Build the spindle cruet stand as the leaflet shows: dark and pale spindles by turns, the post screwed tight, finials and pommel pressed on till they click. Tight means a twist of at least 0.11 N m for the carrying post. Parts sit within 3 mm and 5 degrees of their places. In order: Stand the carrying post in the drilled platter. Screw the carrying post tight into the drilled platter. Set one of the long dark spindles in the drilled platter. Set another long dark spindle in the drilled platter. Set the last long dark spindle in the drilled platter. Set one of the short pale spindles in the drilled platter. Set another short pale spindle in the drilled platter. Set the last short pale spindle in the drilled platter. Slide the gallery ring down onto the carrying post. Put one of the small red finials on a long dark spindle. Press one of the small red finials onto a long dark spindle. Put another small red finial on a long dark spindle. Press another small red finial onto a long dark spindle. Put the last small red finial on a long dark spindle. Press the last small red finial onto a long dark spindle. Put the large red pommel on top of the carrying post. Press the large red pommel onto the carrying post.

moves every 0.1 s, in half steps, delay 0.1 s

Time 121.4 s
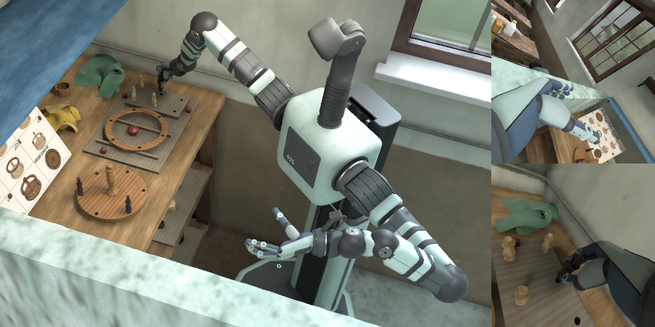C546 R459867701467594491475500597010t513527604i520550605m506550606r492534549e498765645 L539777468420490559560476576081t513510603i518411604m503411605r489410602e654808457

hold
hold
Ri498494498r500501499
R501488496
R500470489
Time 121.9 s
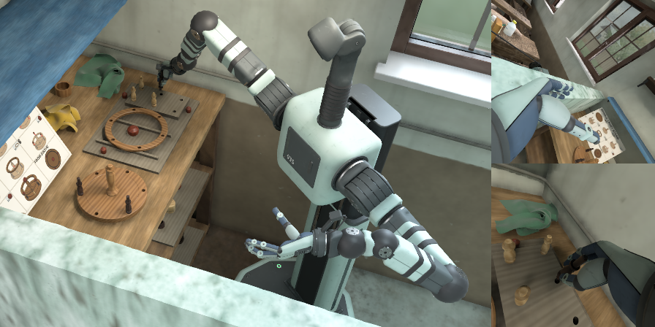C546 R459867701467594491475500597010t513527604i520550605m505550606r492535547e498764644 L539777469420490559560476576081t513510603i518411604m503411605r489410602e654808457

R499450477500496500500
R497434468501490499500
R493430448501484499500
R488440424501482499500
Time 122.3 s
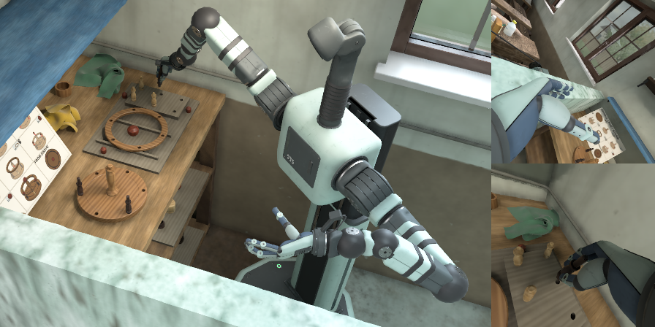C546 R458856696468594491470500595010t513527604i520550605m505550606r492536547e500754636 L539777469420490559560476576081t513510603i518411604m503411605r489410602e654808457

R486462406501482499500
R484486396501482499500
R482506392501480496500
R481518390501480496500
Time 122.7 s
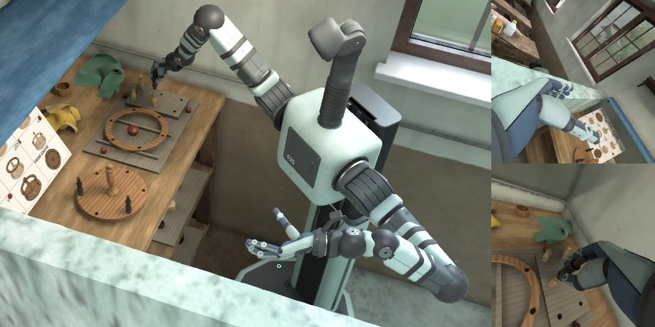C546 R455849675471595488458499591010t513527604i520550605m505550606r492536547e500748622 L539777468420490559560476576081t513510603i518411604m503411605r489410602e654808457

R482522392501480499500
R484522393501480499500
R482522392500480497500
R482522392500482497500
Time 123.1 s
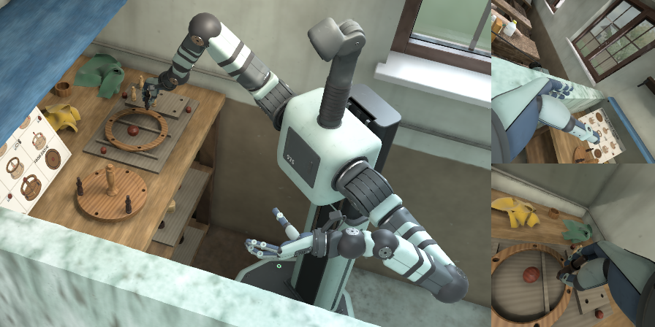C546 R451854651475596485444499583010t513527604i520550605m505550606r492536547e497748610 L539777468420490559560476576081t513510603i518411604m503411605r489410602e654808458

R482524392501482499500
R481524393501480499500
R483522395501480499500
R483522397501482499500t500514496
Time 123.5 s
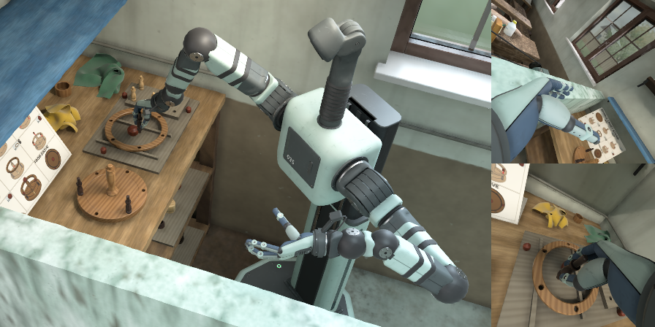C546 R447860628479596482433499574010t513527604i520550605m505550606r492536547e496751595 L539777468420490559560476576081t513510603i518411604m503411605r489410602e654808458

R484522404501484499500
R486522417501488499500
R490520434
R492516449
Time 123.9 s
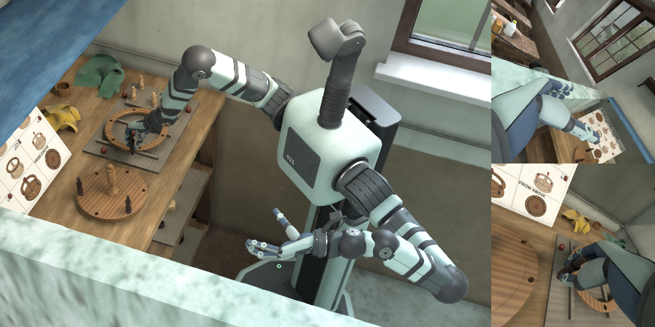C546 R444865608483597482426499567011t512527605i520550605m505550606r492536547e496756582 L539777468420490559560476576081t513510603i518411604m503411605r489410602e654808458

R496510469
hold
R500502500
hold
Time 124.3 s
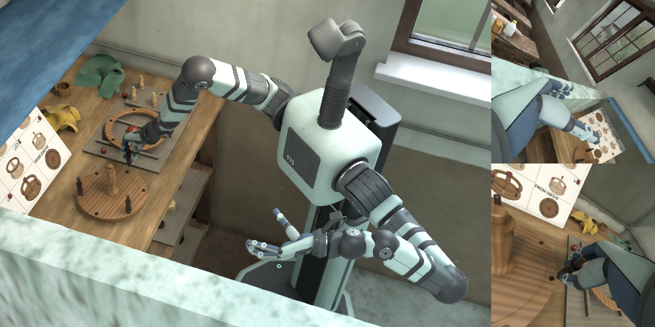C546 R443867602483597482426499567011t512527605i520550605m505550606r492536547e496758579 L539777468420490559560476576081t513510603i518411604m503411605r489410602e654808458

hold
hold
hold
R500498506
hold
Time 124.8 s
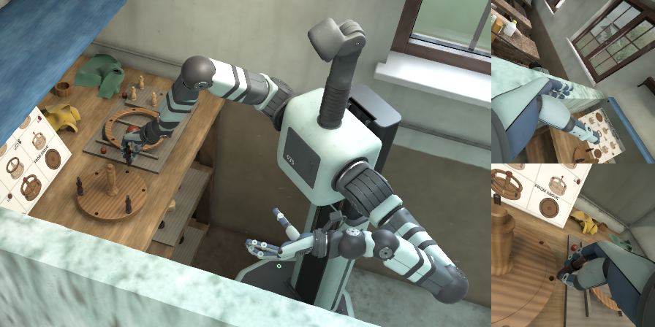C546 R443867602483597482426499567011t512527605i520550605m505550606r492536547e496758580 L539777468420489559560476576081t513510603i518411604m503411605r489410602e654808458

hold
hold
hold
R494514495
R490526488501500499500
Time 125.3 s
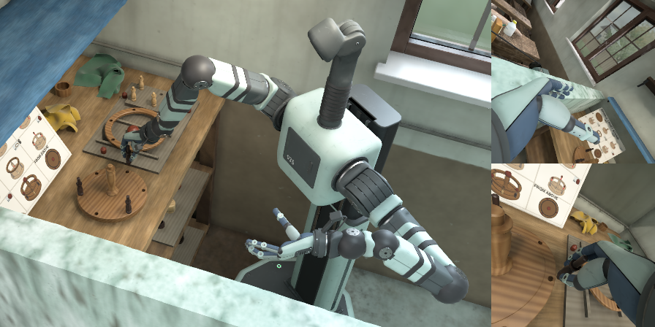C546 R443867602482597482426499567011t512527605i520550605m505550606r492536547e495759579 L539777468420490559560476576081t513510603i518411604m503411605r489410602e654808458

R491528492
R496520499t499514495
R501514501
R501512501
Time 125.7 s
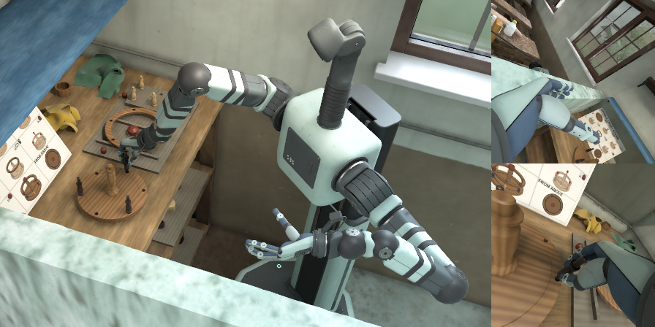C546 R441872600483597482426500567010t512527605i520550605m505550606r492536547e493763578 L539777468420490559560476576081t513510603i518411604m503411605r489410602e654808458

R501512501
R501512501
R500510503t500515495
R500512503t501515495m500490495
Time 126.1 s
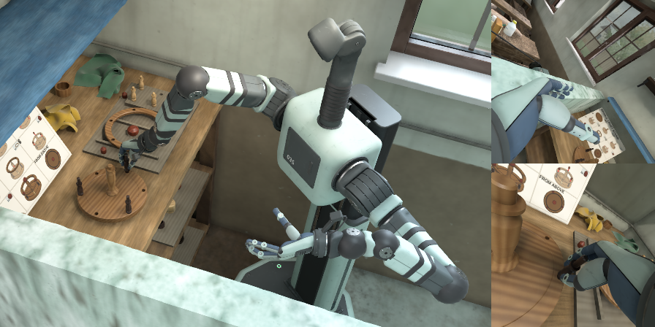C546 R441875600483597482426500567010t511527604i520550605m505550606r492536547e492765578 L539777468420490559560476576081t513510603i518411604m503411605r489410602e654808458

R501512501
R501510501t501516495
R501506501
Rt501517494i499493498
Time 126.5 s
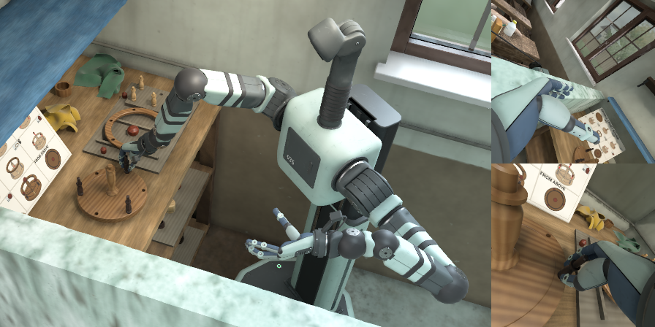C546 R441877601483597482426499567010t511527604i520550605m506550606r492536547e492767577 L539777468420489559560476576081t513510603i518411604m503411605r489410602e654808458

hold
Rm499489495
Rt501513496i499495498m499492496
Rt500505499i500498500m499497499
Rt500499500i500501500m500501500
hold
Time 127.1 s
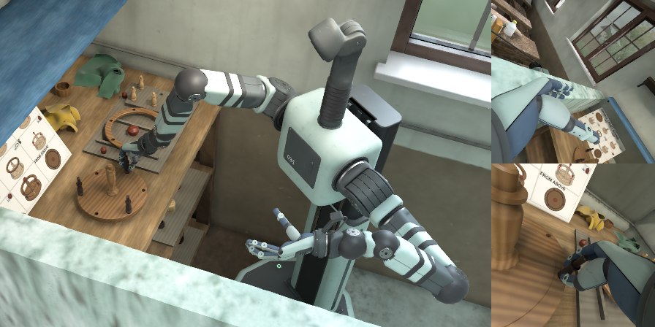C546 R441877600483597482426499567011t511526604i520550605m506551606r492536547e491767577 L539777468420489559560476576081t513510603i518411604m503411605r489410602e654808458

Rt500499500i500501500m500501500
Rt500499500i500501500m500501500
Rt500497500i500503500m500503500
Rt501494500i500507500m500508500r500499502
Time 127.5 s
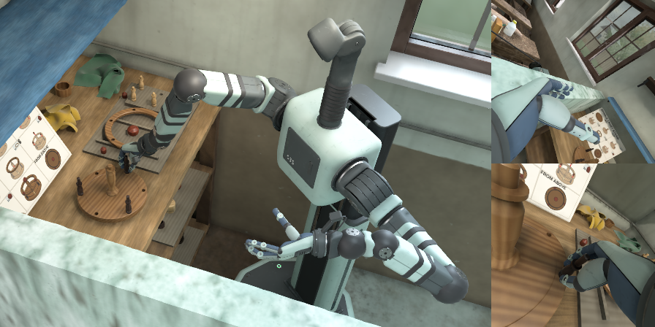C546 R441878600483597482426500567015t511524605i520552605m506553606r492536547e491768577 L539777468420490559560476576081t513510603i518411604m503411605r489410602e654808458

Rt501494500i500508500m500508500r500498505
Rt501496500r500498506
Rm499502500r500499505
Rr500500504
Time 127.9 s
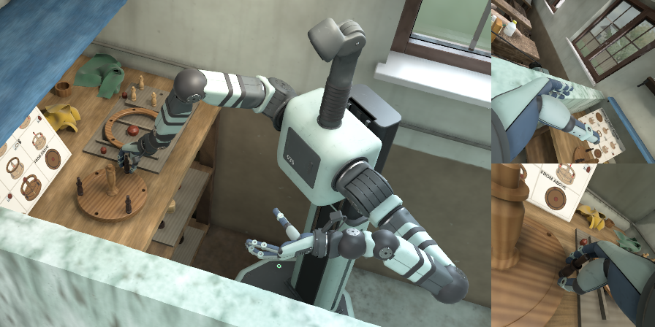C546 R442878600483597482426500567029t512519605i520560605m506561606r492534552e491768577 L539777468420490559560476576081t513510603i518411604m503411605r489410602e654808458

hold
hold
R502486504
R503470506
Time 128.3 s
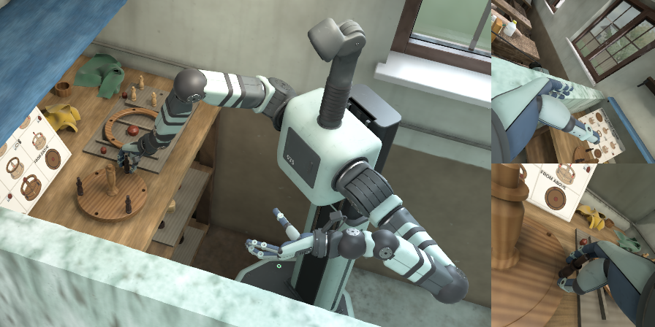C546 R442877600483597482426500567030t512518605i520560605m505561606r492534555e492767578 L539777468420490559560476576081t513510603i518411604m503411605r489410602e654808458

R506456505
R506448505
R506444505499500499500
R506442511
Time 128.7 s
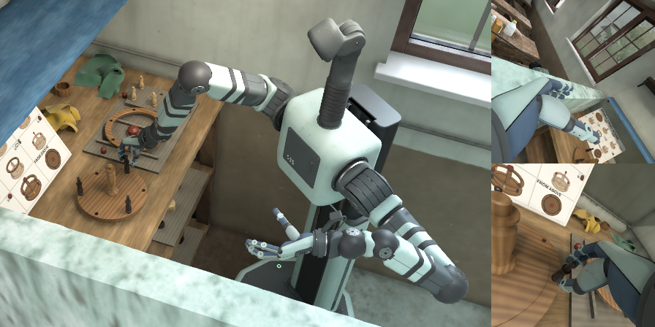C546 R442868601483597482426500567030t512518605i520560605m505561606r492534555e496757580 L539777468420489559560476576081t513510603i518411604m503411605r489410602e654808458

R509452535500502500500
R514470562499506501500
R518482587497512503500
R520490600497516503500
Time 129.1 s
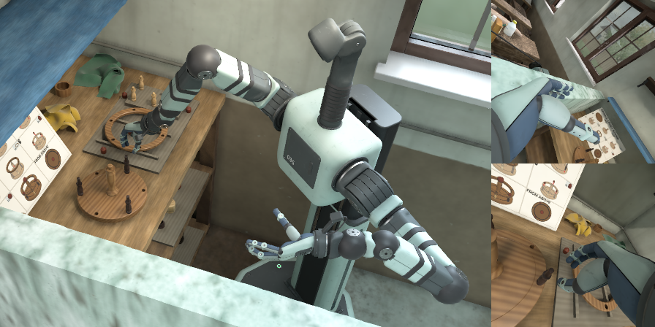C546 R444859610482597482428500569030t512518605i520560605m505561606r492534555e499750588 L539777468420489559560476576081t513510603i518411604m503411605r489410602e654808458

R522496607497518503500
R523498605497518503500
R525500609497518503500e490502567
R523500608496518504500
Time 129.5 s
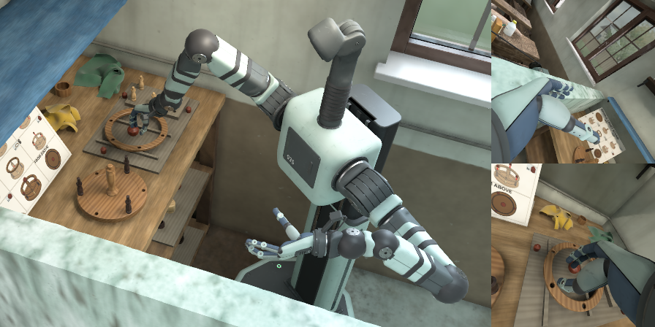C546 R449858632478596483438499578030t512518605i520560605m505561606r492534555e496749603 L539777468420490559560476576081t513510603i518411604m503411605r489410602e654808458

R523500608497520503500
R523500605497520503500
R523500608499518504500
R523500605497518506500
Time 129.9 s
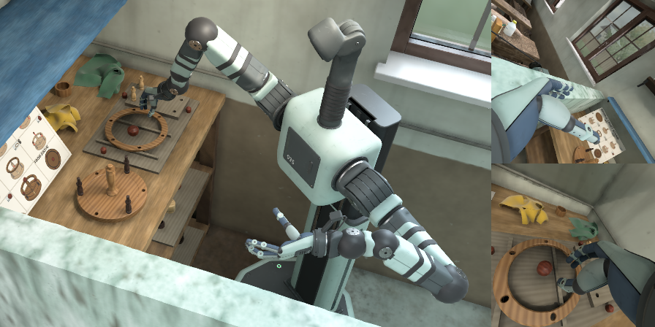C546 R453858655473595484449500586030t512518605i520560605m505561606r492534555e497751618 L539777468420490559560476576081t513510603i518411604m503411605r489410602e654808458

R523502605497518503500
R521504598497516503500
R519508583499512504500
R517510570500508503500
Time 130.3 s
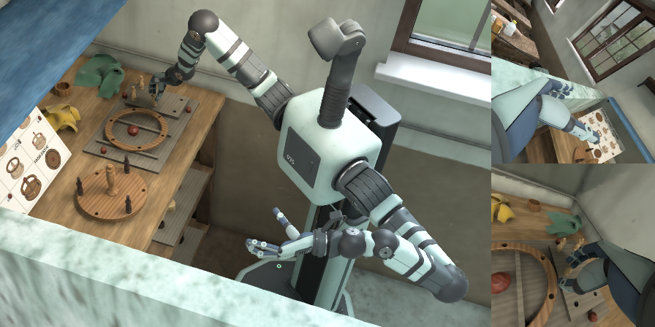C546 R457859677468594486460500592030t512518605i520560605m505561606r492534555e498754631 L539777469420490559560476576081t513510603i518411604m503411605r489410602e654808457

R512512555
R509512541500502500500
R505508521
hold
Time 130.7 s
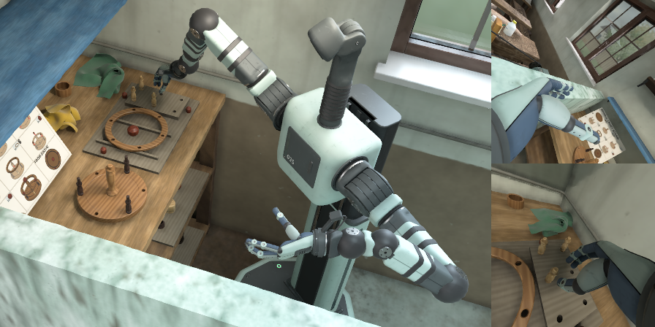C546 R459862688467594487463500593030t512518605i520560605m505561606r492534555e498758637 L539777469420490559560476576081t513510603i518411604m503411605r489410602e654808457

R503498500
hold
R501500499
R496516496
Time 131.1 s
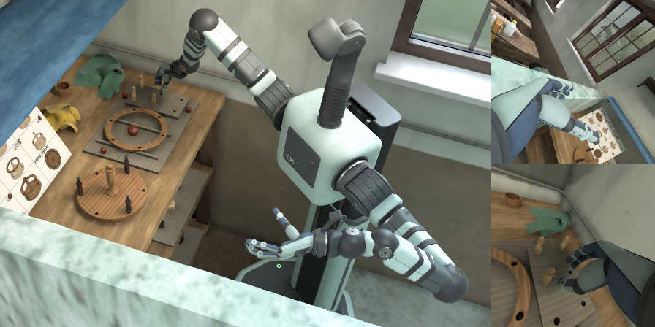C546 R459862688467594487463500593030t512518605i520560605m505561606r492534555e498758637 L539777468420490559560476576081t513510603i518411604m503411605r489410602e654808457

R491532495
R487540493
R485540492
R490536493
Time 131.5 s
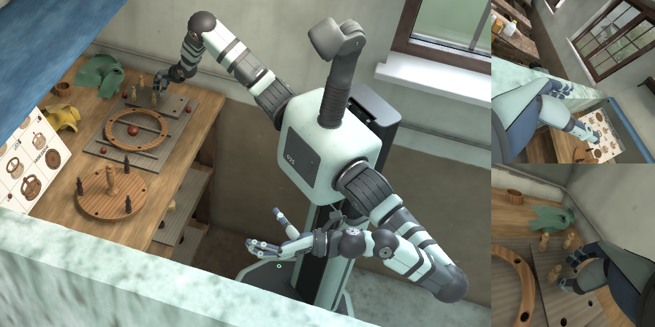C546 R457868686467594487463500593030t512518605i520560605m505561606r492534555e496764639 L539777469420490559560476576081t513510603i518411604m503411605r489410602e654808457

R491530495
R494524495
R496516496
R499508499
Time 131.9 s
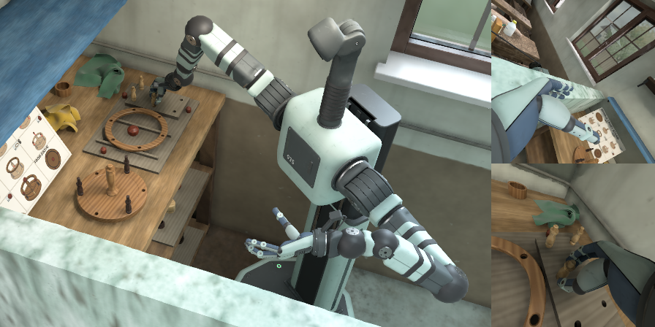C546 R454875685467594487463500593030t512518605i520560605m505561606r492534555e494768641 L539777469420490559560476576081t513510603i518411604m503411605r489410602e654808457

hold
hold
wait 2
R501498499
R503498497
